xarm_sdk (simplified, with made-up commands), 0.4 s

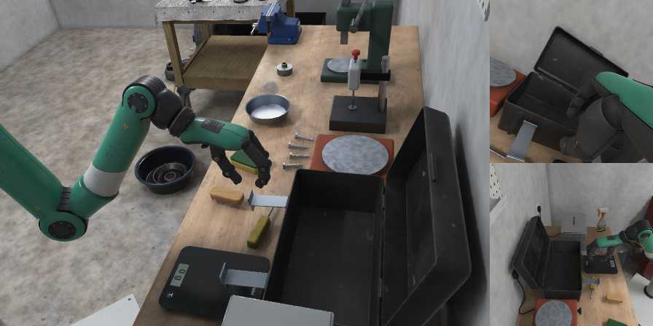R 564 -269 217, 19 -21 -96, 59 -76 28, 40, tips 22 28 153, 30 88 154, 6 90 154. Camera 263 -901 832, 33 70 -64, 86 -50 -10
arm.set_servo_cartesian([564.1, -269.1, 216.6, 163.5, -1.3, 38.4])
arm.set_gripper_position(285)
arm.move_thumb(21.6, 28.3, 153.1)
arm.move_index(29.7, 87.5, 154.4)
arm.move_middle(5.9, 89.7, 154.5)

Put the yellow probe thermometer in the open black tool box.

arm.set_servo_cartesian([559.2, -259.3, 130.0, 170.1, -0.2, 34.5])
arm.set_gripper_position(315)
arm.move_thumb(21.4, 25.4, 153.2)
arm.move_index(29.7, 90.4, 154.5)
arm.move_middle(5.9, 91.1, 154.2)
